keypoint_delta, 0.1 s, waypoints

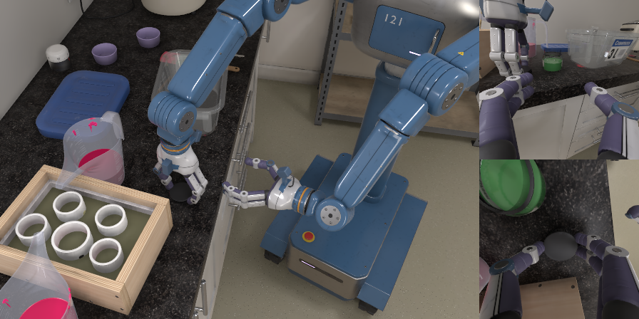R -113 818 644, 0 100 0, 89 0 -46, 44, tips 0 -30 145, 12 30 146, -12 32 146. L 22 806 679, -85 11 51, 51 0 86, 80, tips 0 49 145, 12 -48 147, -12 -48 147. Camera 836, 2 74 67, 100 -3 0

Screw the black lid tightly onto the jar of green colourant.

R502430513504500475487500512t500535485i500472491m500470491 L499500499503500504498500497t500500500i500499500m500499500
